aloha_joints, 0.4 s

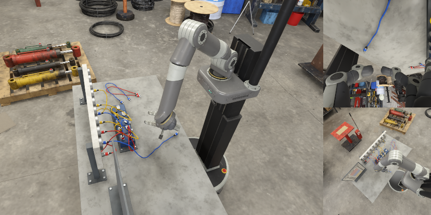R joints -19 49 8 113 -44 61 76, 404 81 991, -32 -45 -83, 74 -67 8, 18, tips 0 -21 158, 30 124 157, 0 20 160, -30 125 157. Torso joints 969. Base. Camera 836 868 1989, -32 -65 -69, -93 37 8
[-0.326, 0.852, 0.135, 1.970, -0.771, 1.073, 1.320, 0.12, 0.000, -0.021, 0.158, 0.030, 0.124, 0.157, 0.000, 0.020, 0.160, -0.030, 0.125, 0.157, 0.969, 0.000, 0.000, 0.000]

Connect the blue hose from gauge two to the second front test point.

[-0.258, 0.938, 0.102, 2.062, -0.553, 0.863, 1.665, 0.12, 0.000, -0.022, 0.158, 0.030, 0.124, 0.157, 0.000, 0.020, 0.159, -0.030, 0.125, 0.157, 0.968, 0.000, 0.000, 0.000]
